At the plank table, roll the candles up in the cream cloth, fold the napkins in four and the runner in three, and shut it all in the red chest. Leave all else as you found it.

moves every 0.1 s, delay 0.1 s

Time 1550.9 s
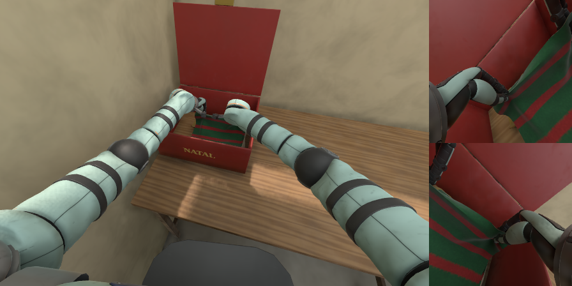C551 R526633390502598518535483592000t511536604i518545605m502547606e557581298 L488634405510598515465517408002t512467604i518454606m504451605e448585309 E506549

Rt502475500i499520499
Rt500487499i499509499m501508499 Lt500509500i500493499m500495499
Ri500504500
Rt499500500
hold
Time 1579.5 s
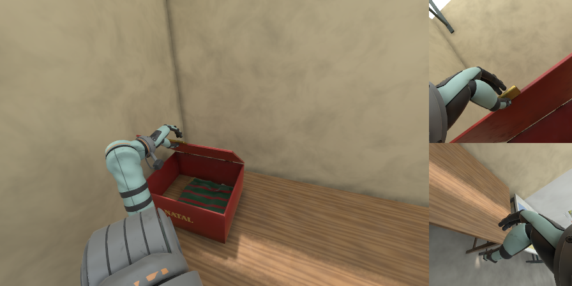C530 R616616224500600500572500570061t512502605i518576605m504576605e589586135 L465573382544563564478576439018t512476605i518446605m503446605e460625311 E560529

L493523482506501497500e521515469
L494524483506502497500t501497499e521512470
L494525484505502497500e522509471
L494526485505502497500e521507472
L495526485506502497500e520505473
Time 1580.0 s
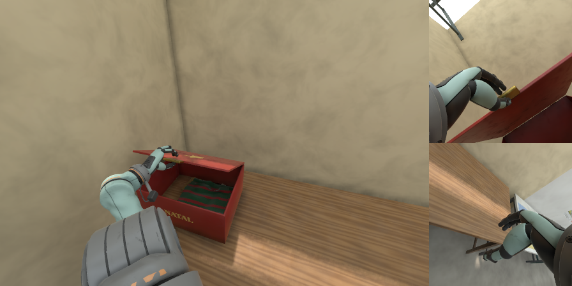C530 R616616224500600500572500570061t512502605i518576605m504576605e589586135 L462587373549553569482584449017t513475604i518446605m503446605e472632294 E560529

L495528487506502497500e520503477
L495528488506501497500e524501487
L496528489506501497500e528498496
L497528491506502497500t501499500e526497502
L497527493505502497500e520496505
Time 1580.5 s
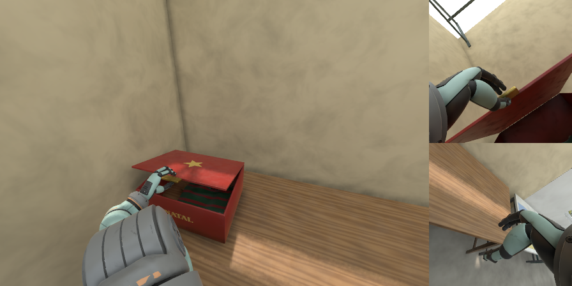C530 R616616224500600500572500570061t512502605i518576605m504576605e589586135 L460603367553541574486591460017t513475604i518446605m503446605e485632288 E560529

L497525494505502497500e515497505
L498520495504501498500e511497506
L498516497503501499500t500498500e508497508
L499510499e504498507
hold
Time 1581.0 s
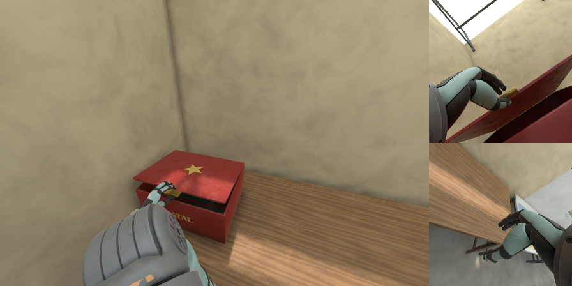C530 R616616224500600500572500570061t512502605i518576605m504576605e589586135 L459614365556534576488594467018t513477605i518446605m503446605e491630291 E560529

Lt500497500
hold
Lt500496499
L499501499501500499500
L499504498e502499503
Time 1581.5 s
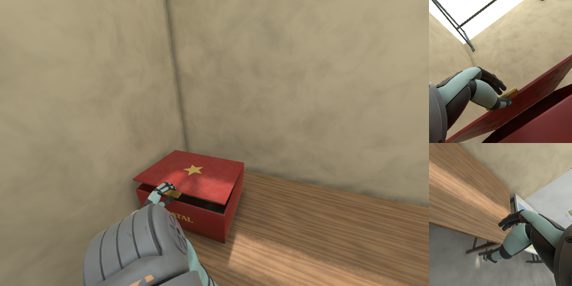C530 R616616224500600500572500570061t512502605i518576605m504576605e589586135 L459614364556533576488594467018t513476605i518446605m503446605e491630291 E560529

L499506498502501499500e503499506
L498508498502501499500e502499505
L498508498502500499500e502499504
L499508499502500499500e502499504
L499508499e501499504
